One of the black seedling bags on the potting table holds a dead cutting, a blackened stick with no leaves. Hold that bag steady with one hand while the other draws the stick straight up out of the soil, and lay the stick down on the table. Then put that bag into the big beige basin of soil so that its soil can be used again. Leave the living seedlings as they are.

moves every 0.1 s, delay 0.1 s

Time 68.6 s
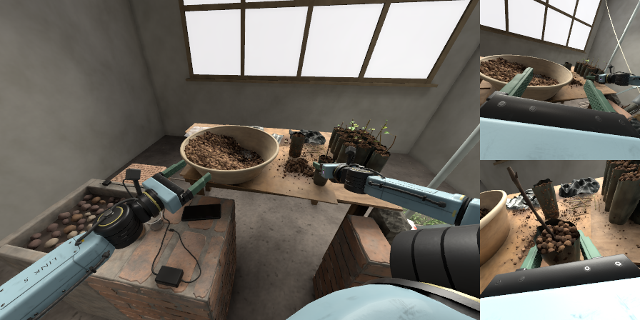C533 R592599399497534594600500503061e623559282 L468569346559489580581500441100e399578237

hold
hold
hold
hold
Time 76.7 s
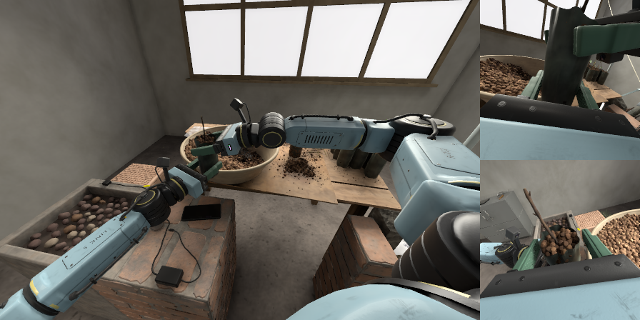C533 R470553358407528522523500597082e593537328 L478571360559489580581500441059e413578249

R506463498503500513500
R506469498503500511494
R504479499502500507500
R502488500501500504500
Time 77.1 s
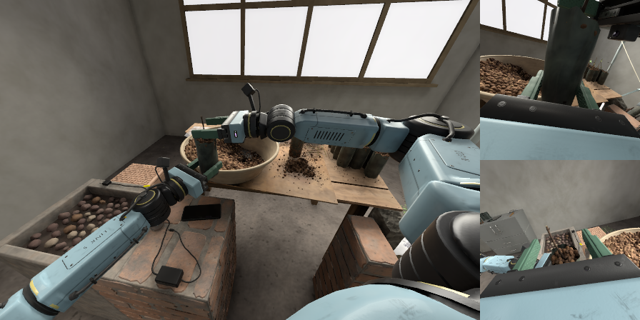C533 R472538358403511523523499597082e597536324 L478570360559489580581500441059e413578249

R501496499
R500499499500500501494
R500500500500500501494
R500500500500500500494
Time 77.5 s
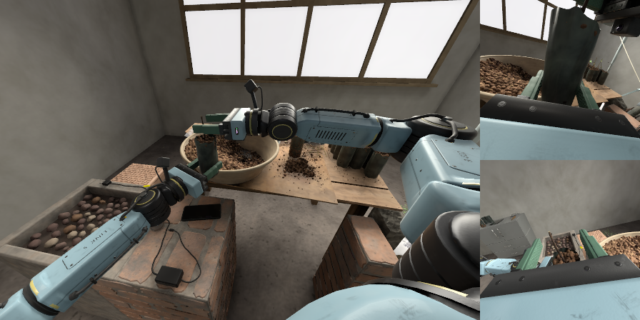C533 R473537357403509523523500597070e598536324 L478570360559489580581500441059e413578249

R500500500500500500494
R500500500500500500494
R500500500500500500494
R500500500500500500493
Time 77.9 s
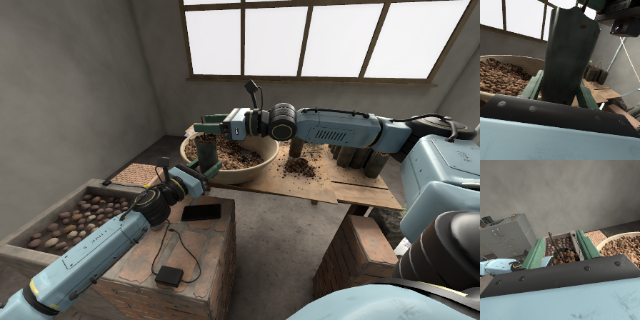C533 R473537358403509523523500597058e598536324 L478570360559489580581500441059e413578249

hold
R500500498500500500494
R500499496
R499499494500500500494
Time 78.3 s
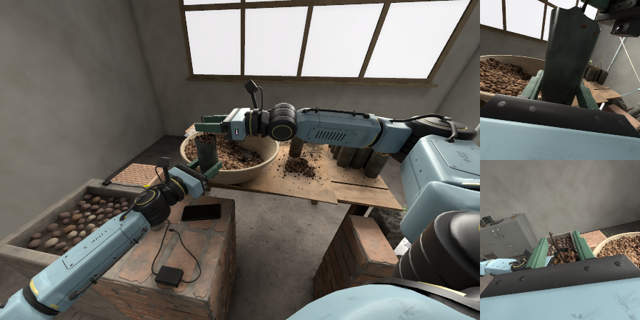C533 R473537357403509523523500597049e598537324 L478570360559489580581500441059e413578249

R499499494
R499499495500500500494
hold
R500499499500500500494
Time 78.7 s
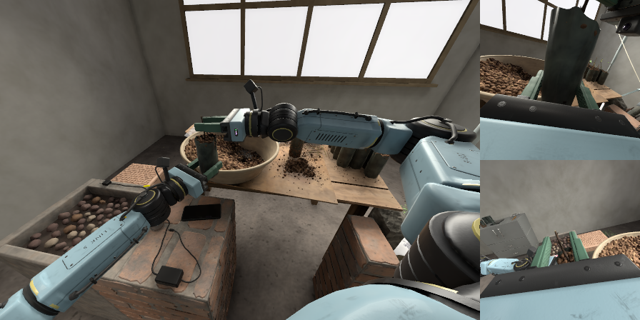C533 R472536355403509523523500597037e598537324 L478570360559489580581500441059e413578249

hold
R500500500500500500494
hold
R500500500500500500494
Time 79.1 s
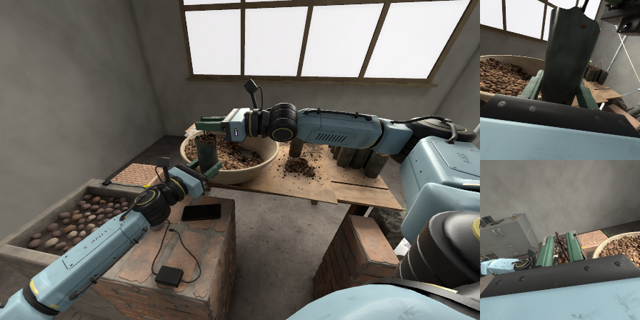C533 R472536355403509523523500597025e598537324 L478570360559489580581500441059e413578249

hold
R500500500500500500494
hold
R500500500500500500496
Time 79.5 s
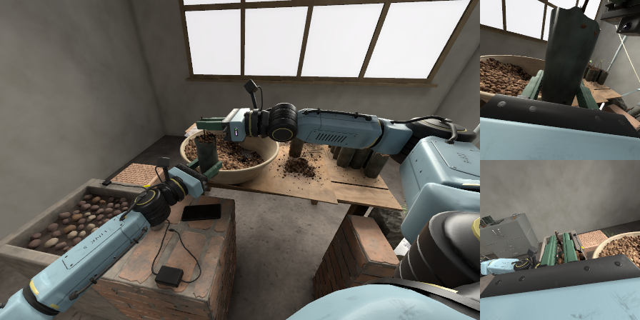C533 R472536355403509523523500597013e598537324 L478570360559489580581500441059e413578249

hold
R500500500500500500497
hold
hold
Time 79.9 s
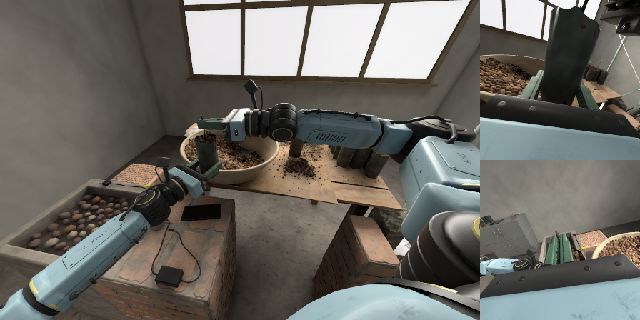C533 R472536355403509523523499597003e598537324 L478571360559490580581499441059e413578249

hold
R500498499499500500497
R500496498
R499491498
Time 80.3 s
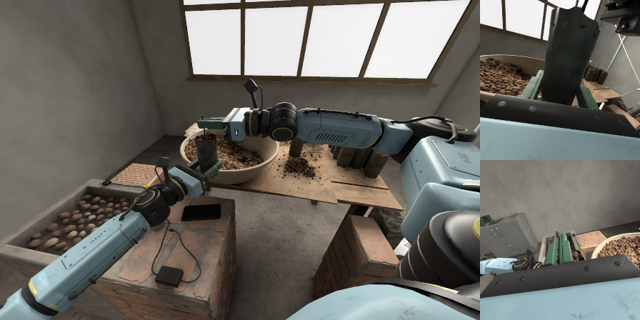C533 R473536355403509524524498597002e598537324 L478570360559489580581500441059e413578249

R499486498498499501504
R499481498
R499476498
R499473499
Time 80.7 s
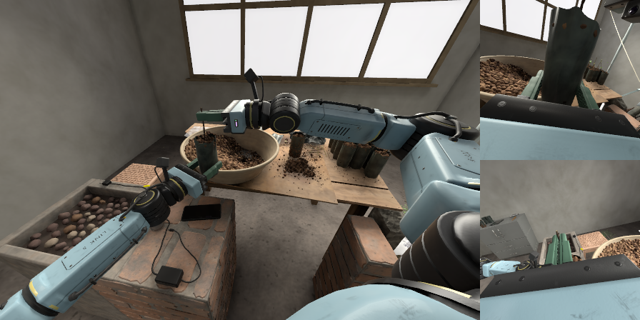C533 R472528355403509523523499597002e597535324 L478570360559489580581500441059e413579249

R499473499
R500475499e497490501
R501479501
R500483501
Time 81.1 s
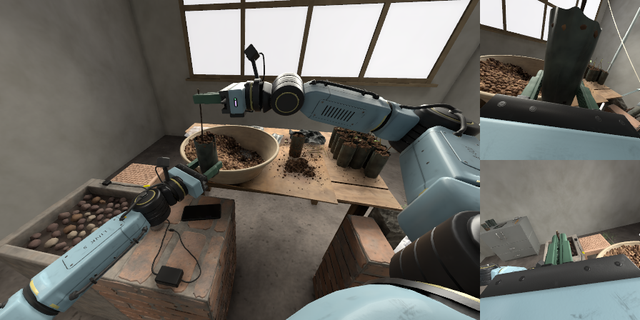C533 R472519355403508523523500597002e597532325 L478570360559489580581500441059e413578249

R500489500
R500494500
hold
hold
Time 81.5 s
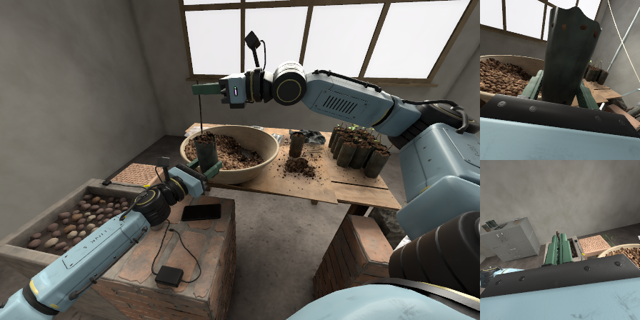C533 R472515355403509523523500597002e596530325 L478570360559489580581500441059e413578249

hold
R504503502500500498500
R509507504499500495500
R518512508498500491500
R525516511497501487500
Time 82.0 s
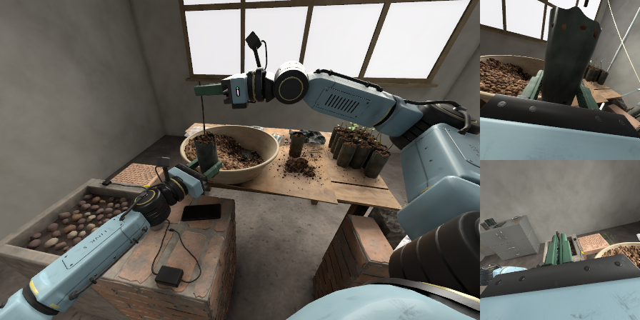C533 R474516356403512523523500597002e597530325 L478570360559489580581500441059e413578249

R531520514496501484500
R535522515496500482500
R536523516496500482500
R537523515496500482500
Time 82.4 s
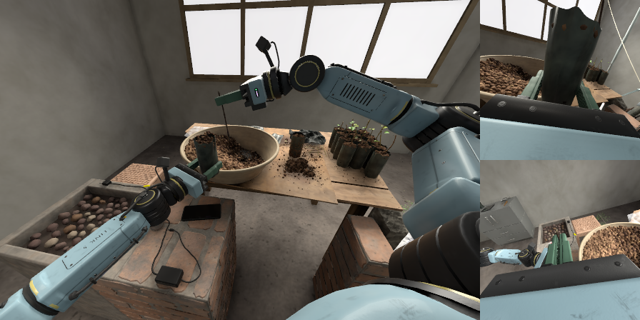C533 R487524361409534522523500597002e602531321 L478570360559489580581500441059e413578249

R537524515495500481500
R537523516495501481500
R537525516496501482500
R537528515496501482500
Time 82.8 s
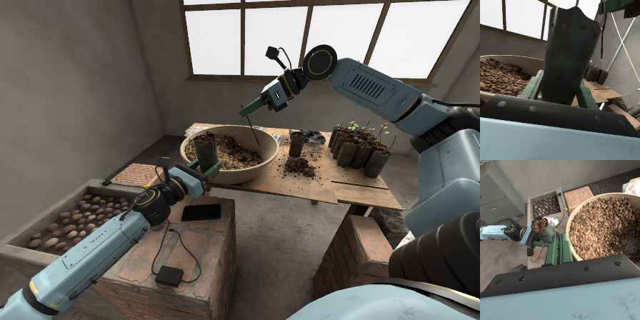C533 R505536369423562518524501597002e604531319 L478570360559489580581500441059e413578249

R536533515496500483500
R534538514496500484500 L500499500
R533542514497501485500
R533544513497501486500
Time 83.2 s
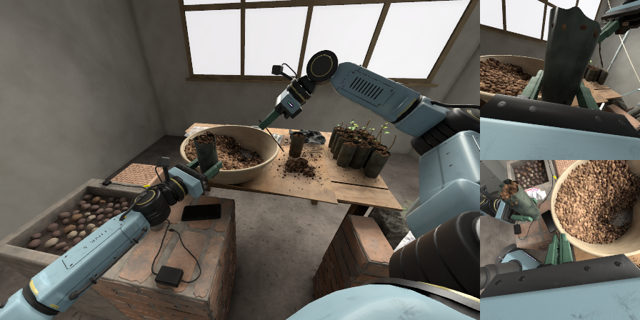C533 R519549374439578515524501597002e604532319 L478570360559489580581500441059e413578249

R534545513497500486500
R534545513497500486500
R533545513496501485500
R533545513497501485500e495502504
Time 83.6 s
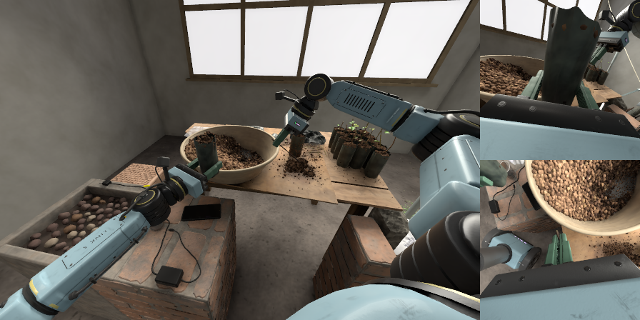C533 R535571381459590510525500597002e604535319 L478570360559490580581500441059e413578249

R533545513497500486500e495502504
R534544513497500486500e494502506 Le500500500
R534544513497500486500
R533542513497500486500
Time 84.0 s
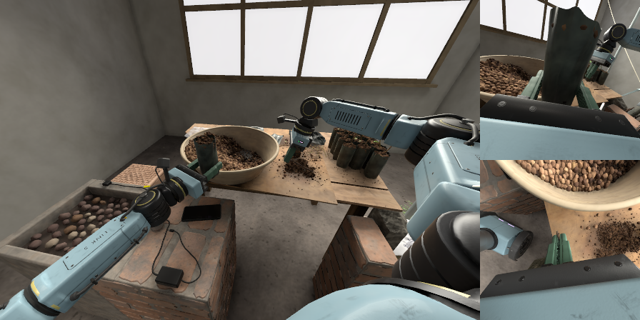C533 R550591386479598505525501597002e602536321 L478571360559489580581500441059e413579249

R531543512497501487500
R529540511498501488500
R522536508499500490500
R515531506499500493500
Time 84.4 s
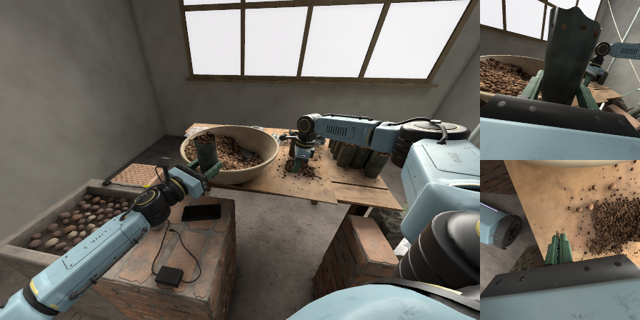C533 R563609391497600500526500597002e596540325 L478571360559490580581500441059e413578249

R508524503
R503518501
R500512500
R499508500500500500526
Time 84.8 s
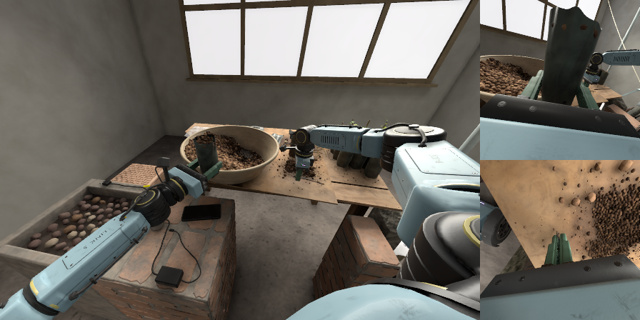C533 R566618392502600500526500597002e594542327 L478571360559489580581500441059e413578249

hold
hold
hold
hold
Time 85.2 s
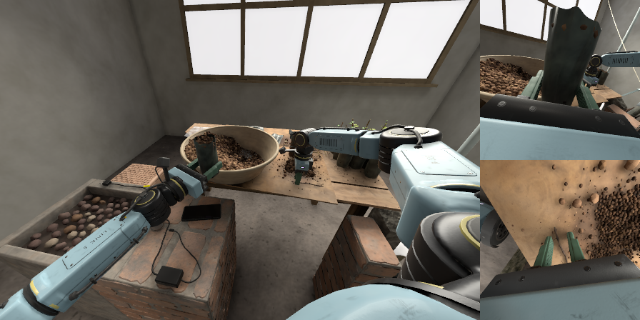C533 R566620392502600499526500597028e593543327 L478571360559489580581500441059e413578249

R500500500
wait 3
R500495500
R499489499
R496480497501500502500
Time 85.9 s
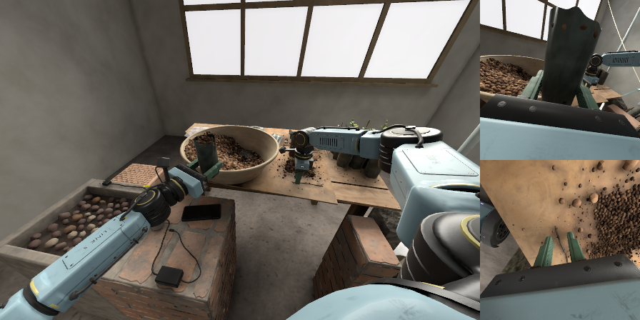C533 R566618392502600500526500597028e594542327 L478571360559489580581500441059e413578249

R491472495501500505540
R485466490502500509540
R477462487503499513540
R473461483504499516540
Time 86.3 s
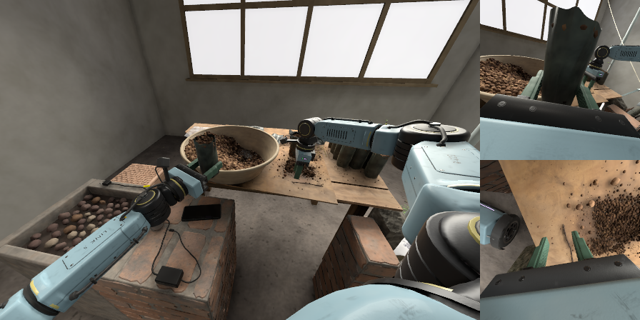C533 R561606389492600502526500597053e599540323 L478571360559489580581500441059e413578249

R469462481504500517528
R468462480504500518500
R468461481503499518500
R469460481504499519500
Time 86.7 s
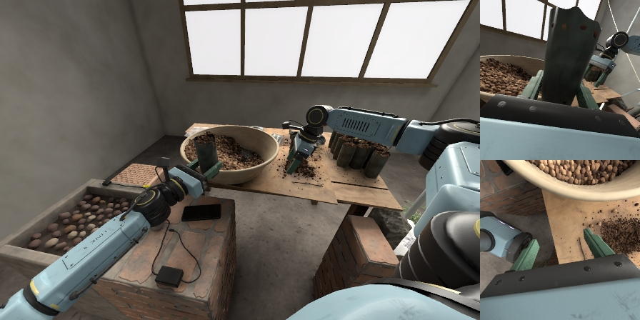C533 R546587380464593509525500597088e609536314 L478571360559489580581500441059e413578249

R468460481504500519500
R468459480504500518500
R468460481504499518500
R467462481504499518500
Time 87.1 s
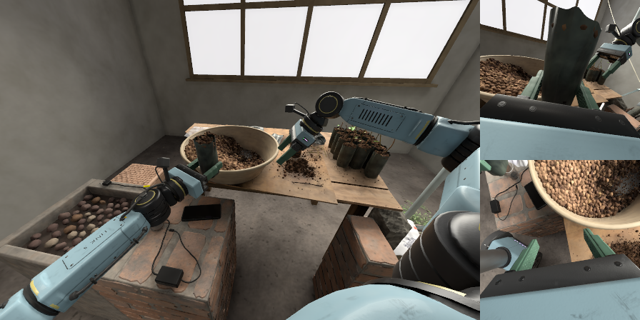C533 R532569372441579515524500597088e614535308 L478571360559489580581500441059e413578249

R465465480504499518500e507502492
R461471479504500518500e504503496
R458477479503500517500e501502500
R455480478503499516500e498500504
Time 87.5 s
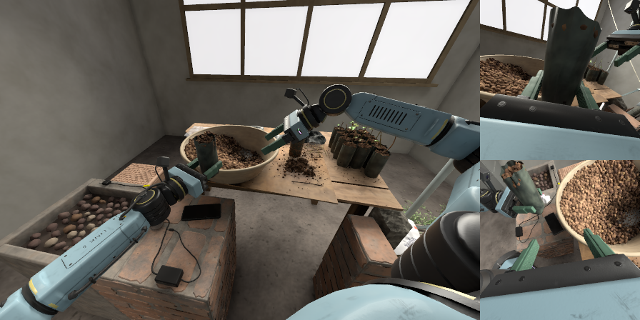C533 R518557364424563519524500597088e615535306 L478570360559489580581500441059e413578249

R454484478504499515500
R457487480504499514500
R463489483503500512500
R474492488502500509500
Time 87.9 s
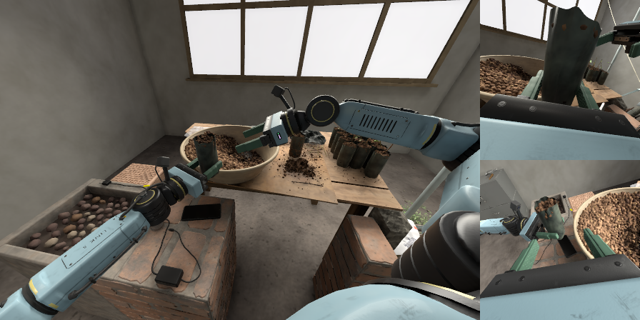C533 R497550355412543521523500597088e612535310 L478570360559489580581500441059e413578249

R484494492501499506500
R493498496
hold
hold
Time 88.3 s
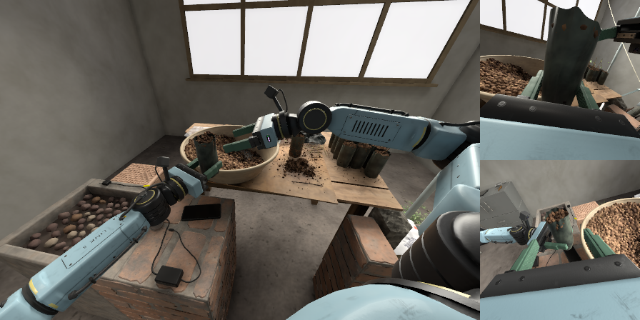C533 R493548353410538521523500597088e611535312 L478570360559489580581500441059e413578249

hold
R497501501
R492503502
R485506503
R479508504e485499516
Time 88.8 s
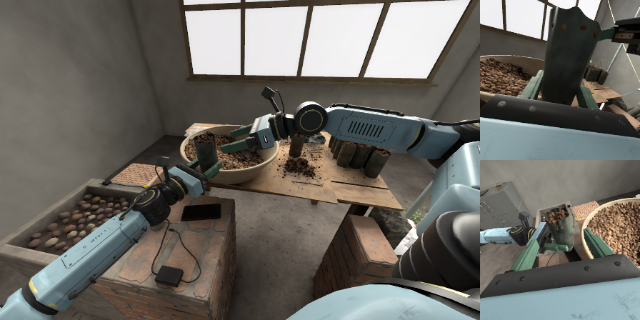C533 R489550353410538521522500597088e608535315 L478570360559489580581500441059e413578249

R474510505e480497520 Le501499499
R471512506
R473511506
R476510505
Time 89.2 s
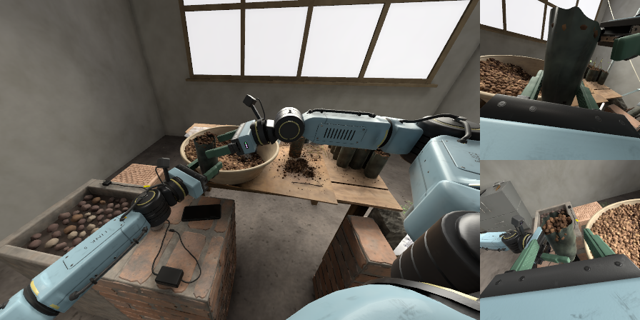C533 R479555356410538521522500597088e601536321 L478571360559490580581500441059e413579249

R483506504
R490504502
R496502501
R499500500
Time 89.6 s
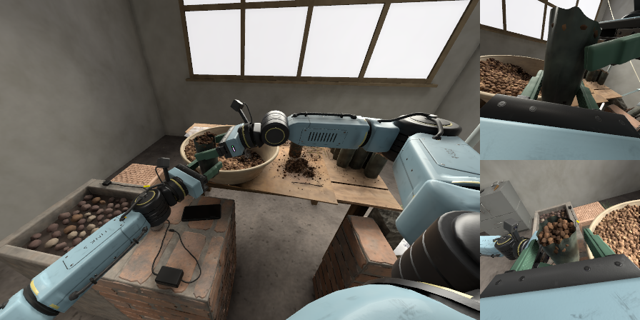C533 R472557357410538521523500597088e594536327 L478571360559489580581500441059e413578249

hold
R500499499500500500494
R500500500
hold
R500500500500500500494
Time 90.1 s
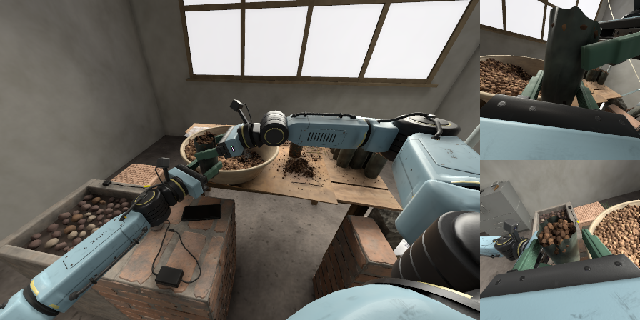C533 R472557357410538521523500597082e594536327 L478571360559489580581500441059e413578249

hold
R500500499500500500494
hold
R500500500500500500494
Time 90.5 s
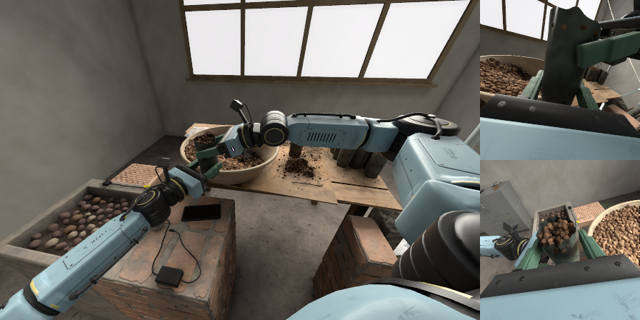C533 R472557357410538521523500597070e594536327 L478571360559489580581500441059e413578249

hold
R500500500500500500494
hold
hold
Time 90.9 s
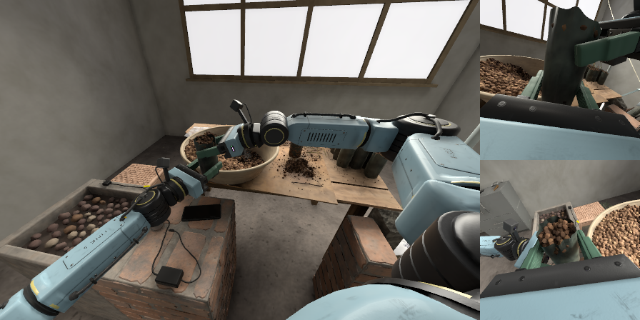C533 R472557357410538521523500597062e594536327 L478571360559489580581500441059e413578249

hold
R500500500500500500494
hold
hold
L500499500500500500540
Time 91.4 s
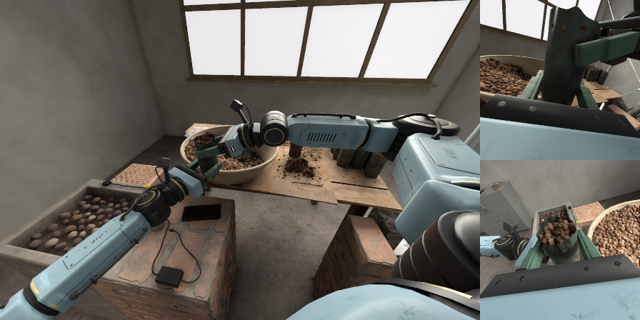C533 R472557357410538521523500597062e594536327 L478571360559489580581500441059e413578249

L500499500500500500540
L500500500500500500537
hold
hold
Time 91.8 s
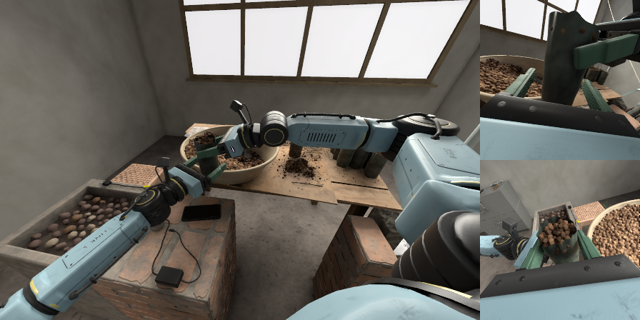C533 R472558357410538521523500597061e594537327 L478571360559489580581500441100e413578249

hold
R502498503501501501500 L499500497
R504498509501503501500 L496500493
R507497520500506500500 L490499487
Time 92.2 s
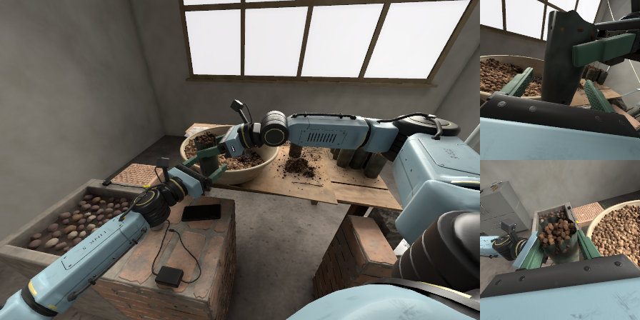C533 R472557358410537522524500597062e594537327 L478571359559489580581500441100e412578249

R510496531500509500500 L484498480
R513496539500513500500 L479497472
R516497544500516500500 L475496465
R516496545500518500500e497498502 L475494465
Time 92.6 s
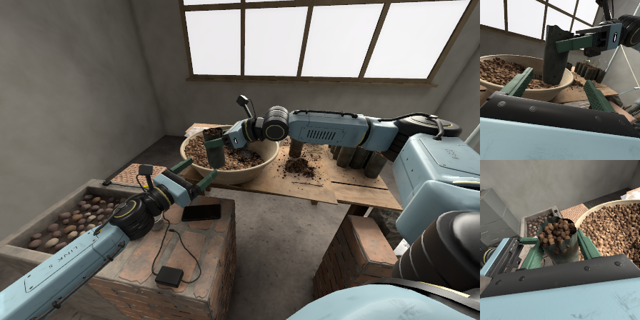C533 R478556375416538539542500591062e594537327 L469569347559490580581500441100e400578238

R516497545500519500500e495499504 L478494469
R516497544500520500500e493500505 L483495477
R516499543500520500500 L489497485
R517497542501519500500 L494496491
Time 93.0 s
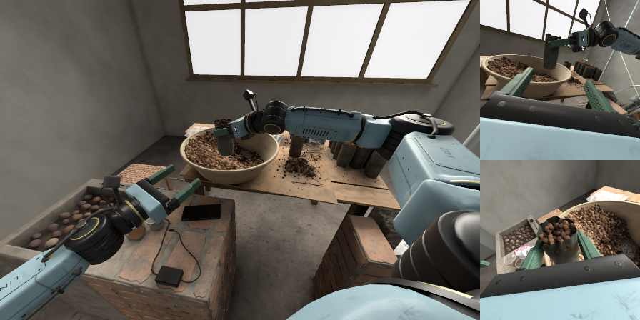C533 R485555394430538561566500575061e591536329 L461567337559490580581500441100e391576229

R517498542501519500500
R517501543500519500500
R516506543500517501500
R517513543500515500500
